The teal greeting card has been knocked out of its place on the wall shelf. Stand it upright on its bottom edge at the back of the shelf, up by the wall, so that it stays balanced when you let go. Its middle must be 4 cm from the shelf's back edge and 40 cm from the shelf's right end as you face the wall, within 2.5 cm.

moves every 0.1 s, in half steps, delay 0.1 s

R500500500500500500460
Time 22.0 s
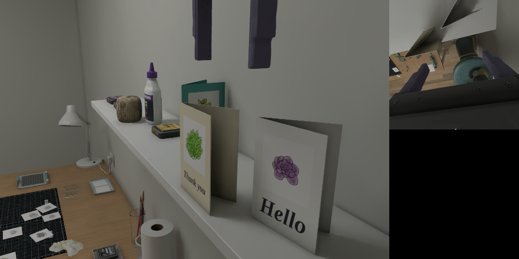C516 R511506349499600500544500410110e454476305

R498500519503498497460
R497502548508492492460
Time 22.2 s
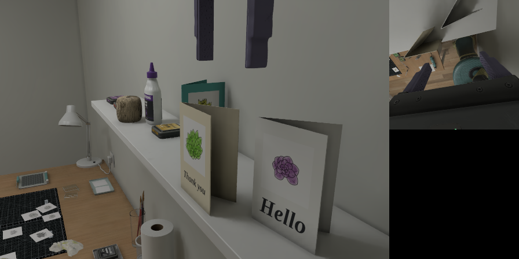C516 R511506350500600501544501410078e454476305

R493504578511486485460
R490506599514484482460
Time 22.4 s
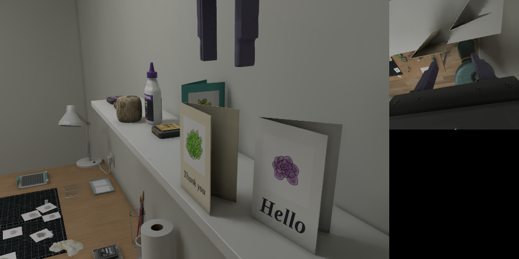C516 R510506358505600505549502413047e453477307

R490506609518484479473
R489506611518482479500
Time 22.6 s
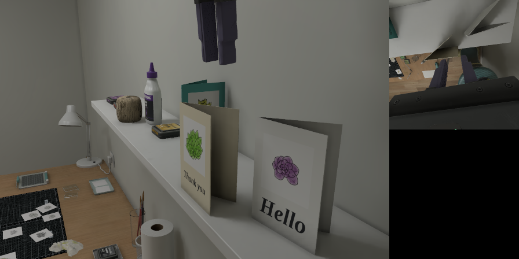C516 R509507370512599512554503416020e453477310

R489506611518482479500
R489506611520482479500
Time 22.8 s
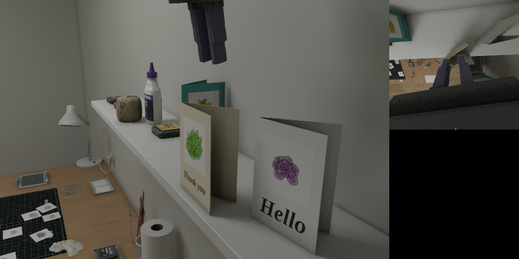C516 R507508382518597519560504420020e452478314

R489506613520482479500
R489506611518482479500
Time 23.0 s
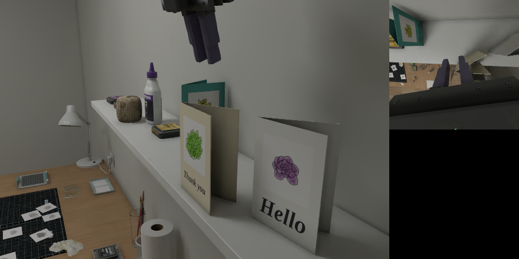C516 R506508394524593527565505424020e451479318

R489508611518480479500
R489510611520480479500e488518544
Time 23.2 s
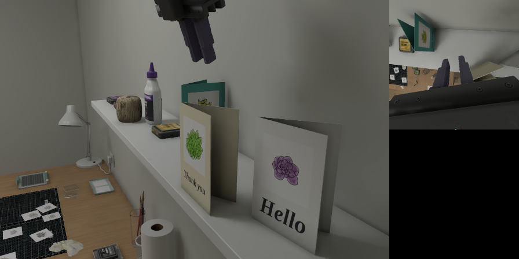C516 R505509406529589535571504430020e451481322

R491510611520482481500e488520548
R488510609518482479500
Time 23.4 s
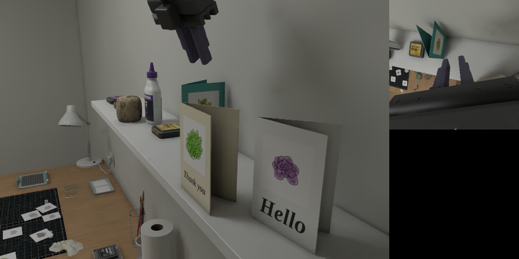C516 R503510418532584543576504435020e449484328

R491512603518484481500
R494514590517486484500
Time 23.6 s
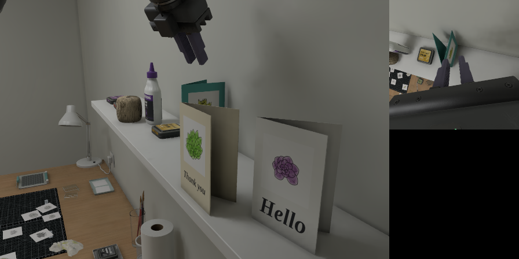C516 R502512430535579550580503440020e449486333

R498512570513488487500
R502512553510490490500
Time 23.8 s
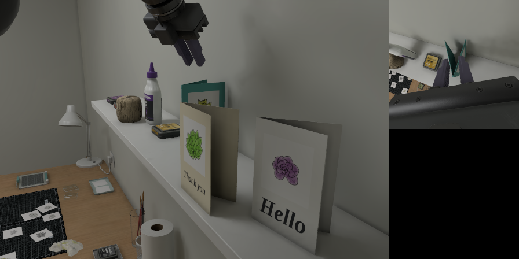C516 R502513438537575555583501444020e449488337

R501508533506494492500
R501504512
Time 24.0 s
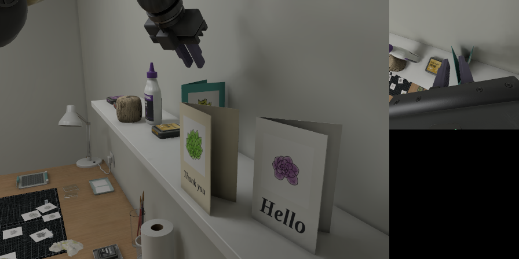C516 R502514442537572558584500446020e449490339

hold
hold
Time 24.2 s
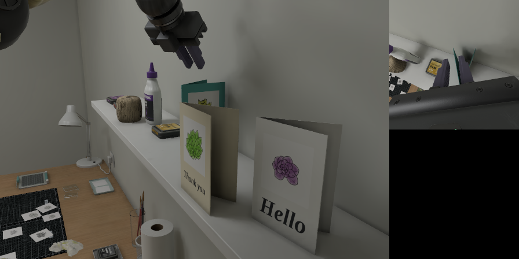C516 R502514442537572558584500446020e449490339

hold
hold
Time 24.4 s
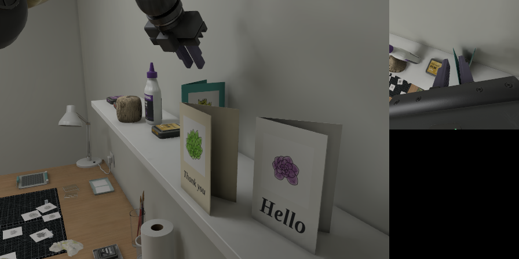C516 R502514442537572558584500446020e449490339

R498510499
R497522497
R500532502
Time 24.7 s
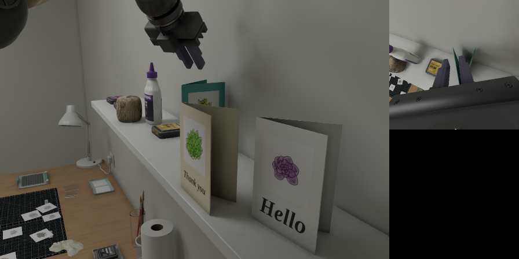C516 R502516442537572558584500446020e448489338

R504534509500502500500
R508536517
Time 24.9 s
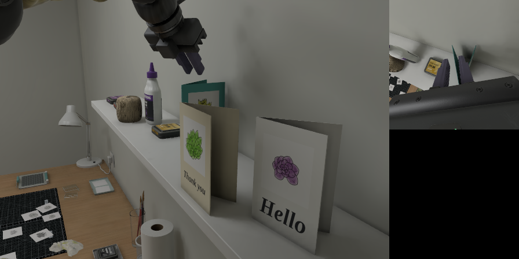C516 R502519442538572558584500446020e448489339

R512534518
R512528516
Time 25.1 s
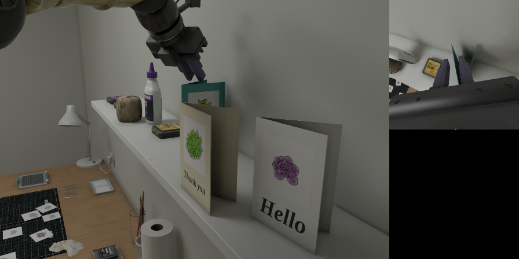C516 R503524444538572558584500445020e448491341

R511524514
R509518512
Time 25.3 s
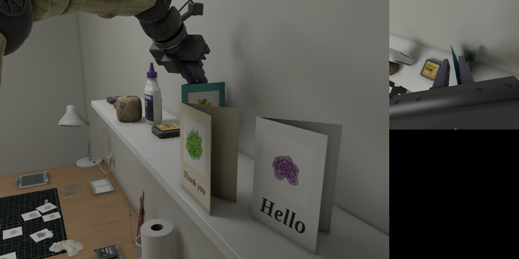C516 R504526446538572558584500445020e449492342

R504512509
R501506504
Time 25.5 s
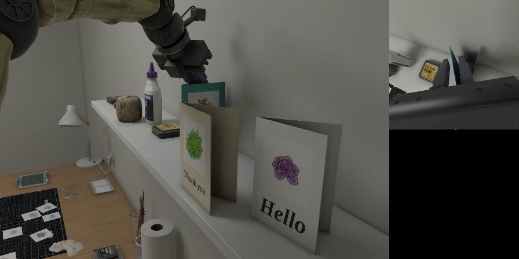C516 R505528447538572558584500445020e450493343

R500502500
hold
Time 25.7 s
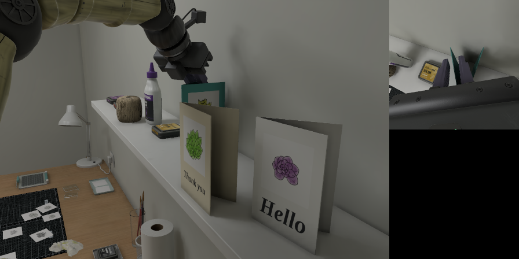C516 R505529448538572558584500445020e450493344

hold
R500500500500500500497
hold
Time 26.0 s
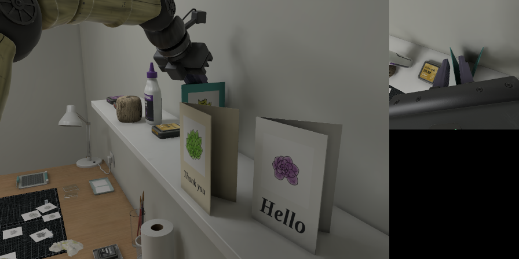C516 R505529448538572558584500445020e450493344

R500500498500500500497
hold
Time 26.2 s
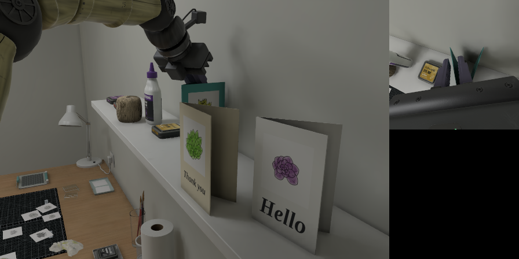C516 R505529448538572558584500445015e450493344

R500498500500500500497
hold
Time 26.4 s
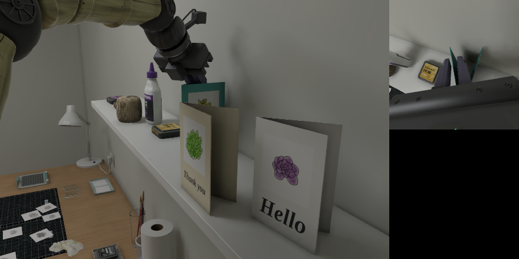C516 R505529448538572558584500445012e450493344

R500500500500500500497
hold
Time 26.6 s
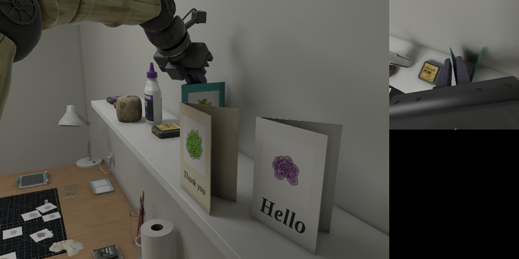C516 R505529448538572558584500445007e450493344

R500498498500500500497
R500498500
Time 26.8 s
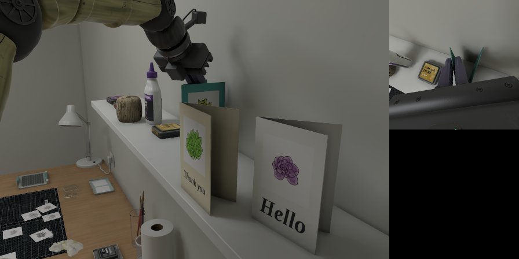C516 R505529448538572558584500445001e450493344

R500498500
R500488500
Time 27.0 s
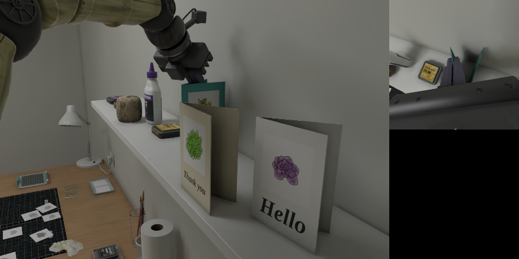C516 R505529448538572558584500445001e450493344

R500476498
R500482498
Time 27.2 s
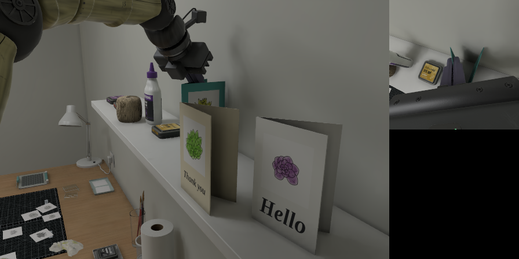C516 R505527448538572558584500445001e450493344

hold
R500500500
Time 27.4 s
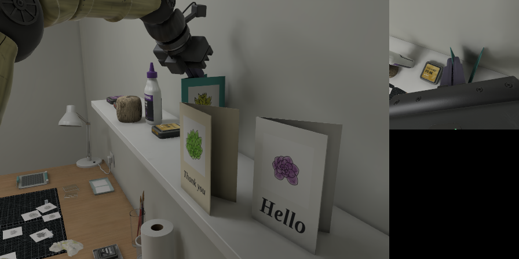C516 R505526448538572558584500445001e450493344

hold
R501498498500502500500
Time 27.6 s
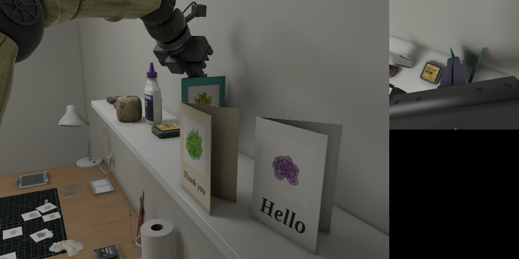C516 R505526448538572558584500445001e450493344

R506498488500512500500
R512498479500522500500
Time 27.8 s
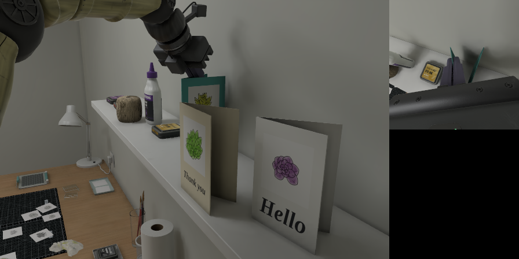C516 R506526447539572557583500444001e449493344

R516498470500532500500
R519500465500536500500
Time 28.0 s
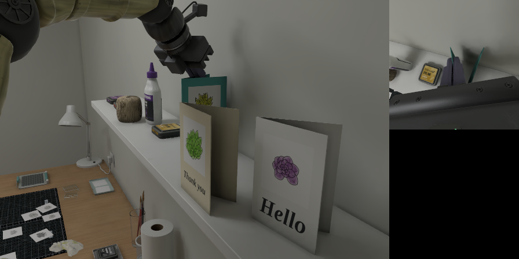C516 R507525445544572553577500436001e447493344

R519500465500538500500
R518498463500538498500
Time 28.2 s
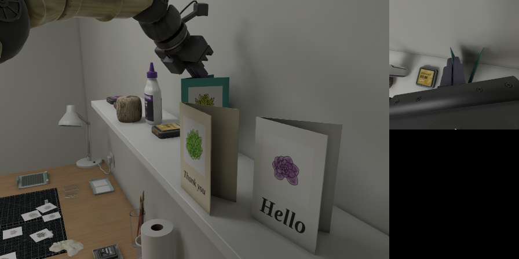C516 R509526441551572547567500426001e444494345

R518498463500538498500
R518500463500538500500
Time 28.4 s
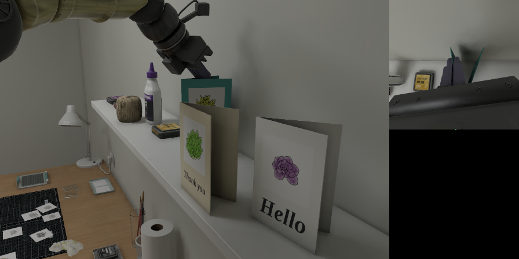C516 R511525437558572539556500417001e442494346

R518500463500538500500
R518500463500538500500
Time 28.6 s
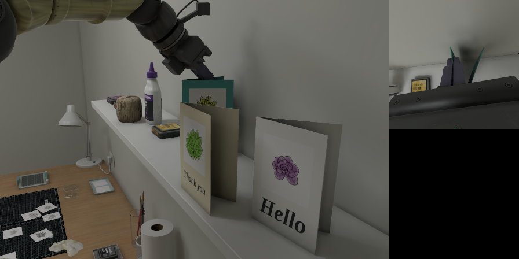C516 R513525433562572531544500410001e440496348

R518502463500538500500
R518500463500538500500
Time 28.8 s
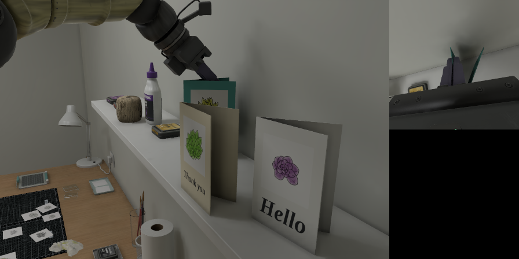C516 R515525429566572521530500405001e440498350

R518502463498538500500
R520502463498538500500
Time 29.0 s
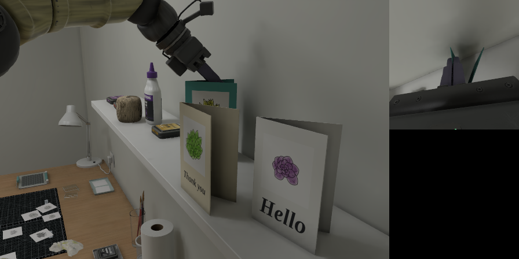C516 R517525425569572512516500401001e440500352

R521504464500538500500
R521504464500538500500
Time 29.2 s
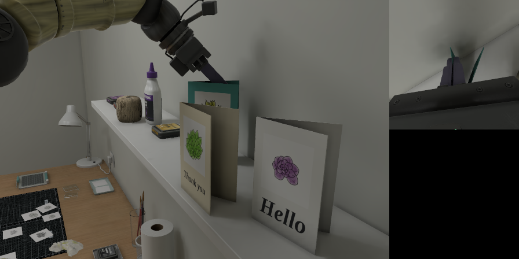C516 R520526421569572501502500400001e442503355

R519504467500536500500
R520506473500534500500
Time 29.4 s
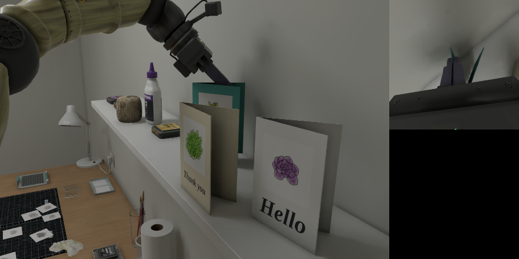C516 R522526417569572492488500401001e444506358

R520510479500528500500
R517512484500520500500
